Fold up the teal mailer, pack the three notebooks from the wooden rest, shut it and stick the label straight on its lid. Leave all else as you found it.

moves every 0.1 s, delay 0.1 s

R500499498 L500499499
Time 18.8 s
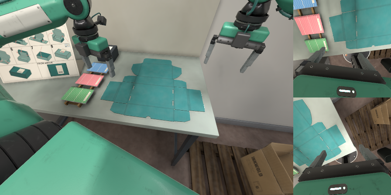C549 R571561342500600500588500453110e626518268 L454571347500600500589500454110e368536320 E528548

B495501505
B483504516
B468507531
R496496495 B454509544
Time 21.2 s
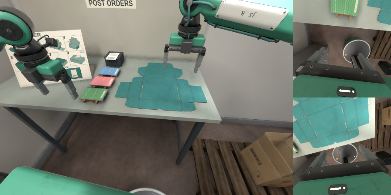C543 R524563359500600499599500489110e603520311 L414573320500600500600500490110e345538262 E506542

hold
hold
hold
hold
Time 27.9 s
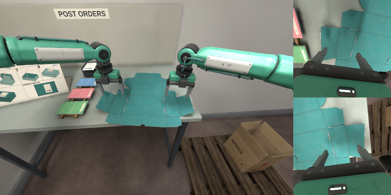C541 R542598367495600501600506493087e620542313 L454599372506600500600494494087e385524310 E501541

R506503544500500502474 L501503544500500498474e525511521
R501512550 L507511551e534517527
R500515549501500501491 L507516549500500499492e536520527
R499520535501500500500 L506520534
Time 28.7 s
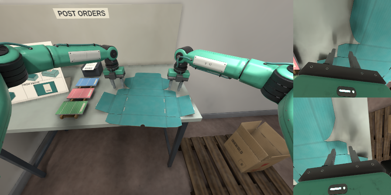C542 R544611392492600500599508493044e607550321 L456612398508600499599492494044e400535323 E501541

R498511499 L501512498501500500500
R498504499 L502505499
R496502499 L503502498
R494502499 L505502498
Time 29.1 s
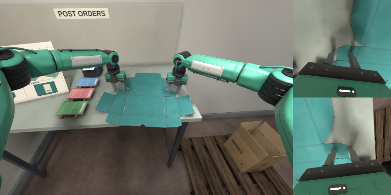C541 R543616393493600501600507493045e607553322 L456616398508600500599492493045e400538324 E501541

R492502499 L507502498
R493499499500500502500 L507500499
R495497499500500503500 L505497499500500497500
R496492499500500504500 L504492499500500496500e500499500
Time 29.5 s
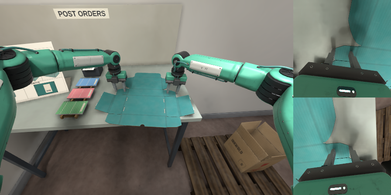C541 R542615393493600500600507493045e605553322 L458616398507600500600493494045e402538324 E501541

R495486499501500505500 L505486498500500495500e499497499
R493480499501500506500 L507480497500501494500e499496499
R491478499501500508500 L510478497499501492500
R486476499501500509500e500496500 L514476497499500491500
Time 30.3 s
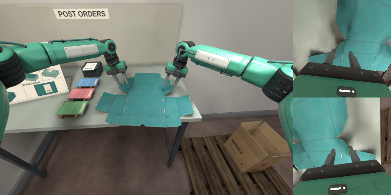C541 R534600394475597502597525494045e608549321 L465601398525597498597475494045e398535322 E501541

R465493501500500513500 L534493496499500488500
R465502501500500513500 L535501495498500487500e507513506
R467510500500500512500 L533509495498500487500
R472518500500500510500 L528517496498500490500
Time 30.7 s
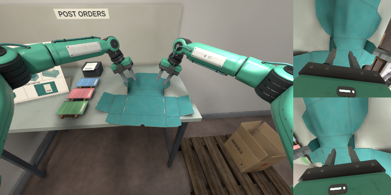C541 R520597395458591503590542493044e604553324 L480598397543590497590457494044e400539324 E501541

R476519501501500508500 L523518497499500492500
R483517499501500505500 L517517497500500495500
R489516498 L511517497
R494515499 L507515498
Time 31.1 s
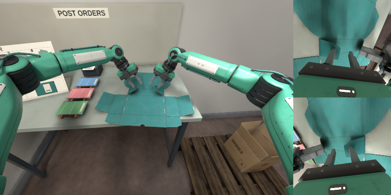C542 R512605395451587503587549494044e602560324 L487606395549587497587451494044e402545325 E501541

R498510499 L502510499500500501500
R505496499500500495500 L495496499501500505500e507491502
R512480498500500489500 L488480499501500510500e509477500
R521470496500500486500 L479470499501500513500
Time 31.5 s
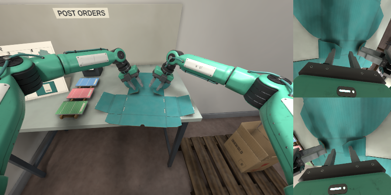C542 R514605394457590503590543494044e600557324 L485605395543590497590457494044e403542325 E501541

R528469494499500486500 L472469498501500515500
R527472492499500486500e498470498 L473472495501500515500
R519478487499502486514e497473498 L480478490500498513506
R506486477497512488500 L491487488497489508500
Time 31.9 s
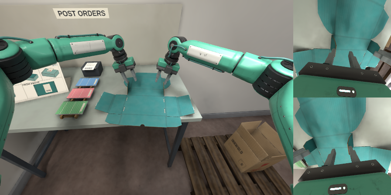C542 R523594392474597502596526493044e601547323 L476595394526597498596474494044e404533323 E501541

R495495469496524491520 L502495488493478501511
R491499466496531492500 L507500488491471498500e501496499
R489500465496532492512 L508501487490469497505e500495498
R489501462497532493500 L509500487491469496500e499495498
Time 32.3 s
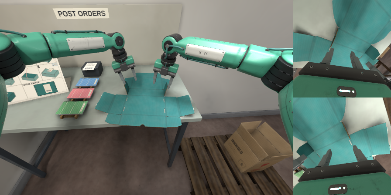C542 R522593380488599503591512460081e602539322 L477593390524597497593477527061e403528321 E501541

R488503460498533494500 L509501487490469496505e498497498
R487505459501534497500 L509503488490469496500e499498499
R486509458505534500492 L511505489490469496508e499498499
R486514457509532503500 L513509490489470496500e501501501
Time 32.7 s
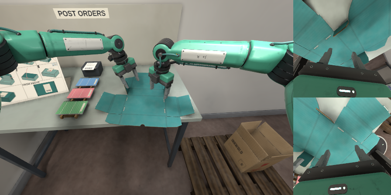C542 R516594364497600506562506422080e601533321 L481594385532595496570479568074e402525320 E501541

R486517456512531504492 L515513491488470495500e502504503
R486519456513530505500 L518521491487471493500e501512505
R486518456514530506493 L520526493487472492500e498523507
R488517459513528505500 L520528494488474492500e498527508
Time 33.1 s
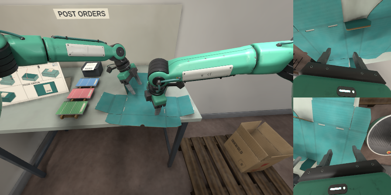C541 R510602346498597525523524406060e600528319 L487602382541591495533489594074e401526320 E501541

R490514464511525505500 L518525496489477493500
R494509478506515503500 L511515497493486495500
R498503491502506501500
hold
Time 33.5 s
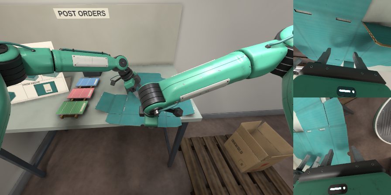C541 R506607334503593537494538408060e592525321 L494611381550586496507500600074e401534323 E501541

L501499499
hold
L500499499
R500499499
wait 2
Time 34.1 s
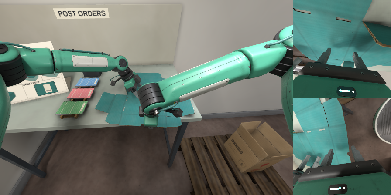C541 R506607334503593537494537407060e592525321 L494610381550586496507500600074e401534323 E501541

R501505499506500500500 L501505499
R501512500512500500500 L501510500500499500500
R501516501513500499500 L501513500
R500515503510500499500e487506506 L500511499
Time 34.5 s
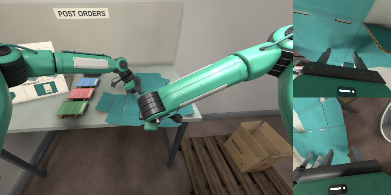C541 R507611335503587548494549413060e588526323 L494614381550586497506500600074e401536323 E501541

R500510505506500500500e492503503 L500509499
R501504508 L500509499
R501498509 L500509499
R502494508
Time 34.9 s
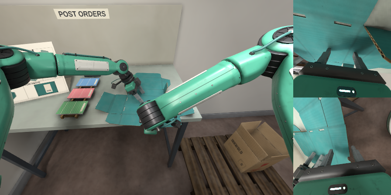C541 R507614338503585553494553416060e586527324 L494615382551586497506500600074e401537324 E501541

R501490504
R501487502
R500484503
R500482505
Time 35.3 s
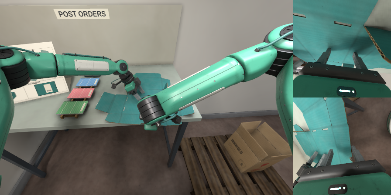C541 R507609339503585553494553415061e588525323 L494615382551586497506500600074e401537324 E501541

R501481508
R501480511
R501481515
R501484519501500500500 L500510498
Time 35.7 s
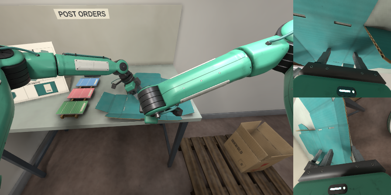C541 R507602343503585552494552415062e591521321 L494615382551586497506500600074e401537324 E501541

R501487525
R501491528e503498498
R502495528
R502498528
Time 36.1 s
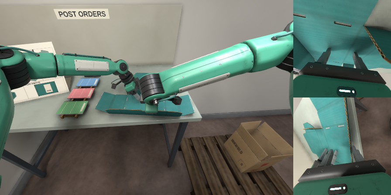C541 R507599351503585552495552415061e592520320 L494615382551586497506500600074e401537324 E501541

R502502527
R502506526
R502508523
R502510521
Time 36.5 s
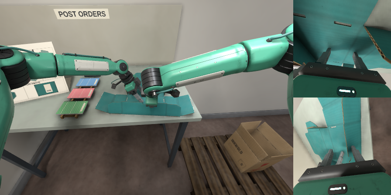C541 R508600362503585552494552415061e593523321 L494615382551586497506500600074e401537324 E501541

R502510520
R501511518
R501512517
R501514517
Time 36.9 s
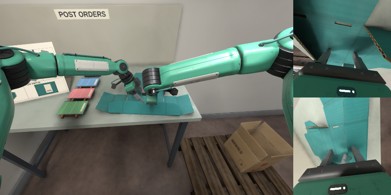C541 R508603368503586551495552414062e592527323 L493615383551586498505500600073e401538325 E501541

R501515515
hold
R501508508
R501501503e498496499
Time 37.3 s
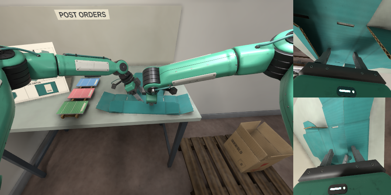C541 R509604370503586550495550414061e592528324 L493615383551586498506500600074e401538325 E501541

R500494493502501500500
R499488483499500500500
R499486475497500500500
R499486472497500500500
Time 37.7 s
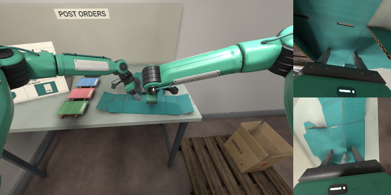C541 R508600363503587548495549413060e593524321 L494615382551586497506500600074e401537324 E501541

R499489471496500501500
R501492469495500501485
R510494464493500501500
R520496460490500501471e524496489
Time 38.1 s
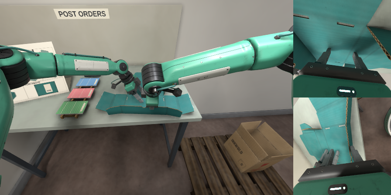C541 R509597350502591542494542410046e597521319 L494615382551586497506500600074e401537324 E501541

R530502461484498504500e541506485
R535510464479495507483
R539518470477494508500
R540522477479495508492
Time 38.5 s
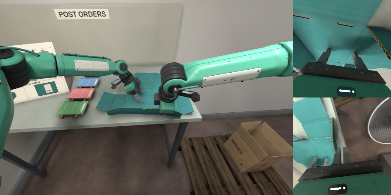C541 R521599336494598521497521402008e610524314 L494615382551586497506500600074e401537324 E501541

R538525487486497505500
R532524495494498502500
R519517499
hold
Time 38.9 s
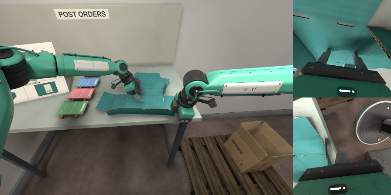C541 R535609332488599505500505400000e628536305 L493615382551586497506500600074e401537324 E501541

hold
hold
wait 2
R500500501
hold
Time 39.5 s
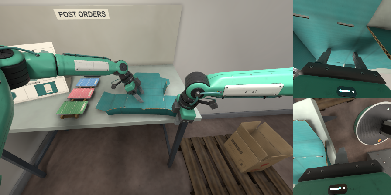C541 R536610332488599504500505400000e629538305 L493615382551586497506500600074e401537324 E501541

R500500501
hold
hold
hold
R507508524506498499500e501501500
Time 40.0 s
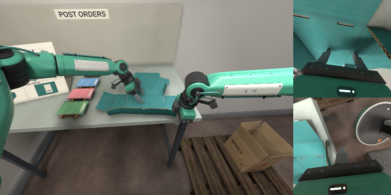C541 R536610332488599504500505400000e629538305 L493615382551586497506500600074e401537324 E501541

R512514546510495499500e501505501
R512512551506489499500
R506506542498483499500
R496502537494478499500
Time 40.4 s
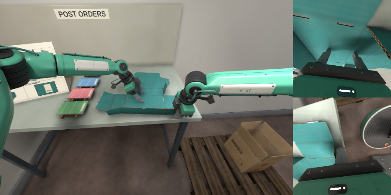C541 R539613346488599512508513401000e629539306 L493615382551586497506500600074e401537324 E501541

R487500534494476499500
R476500528496475500500
R469500521497476500500
R463500509496477501500e464505523
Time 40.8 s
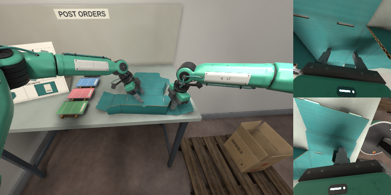C541 R535614360487599499540505409000e620543314 L493615382551586497506500600074e401537324 E501541

R462499499495479502500e465503520
R467500491493483502500e471507516
R476500487493488502500e480508511
R483500485494490502500
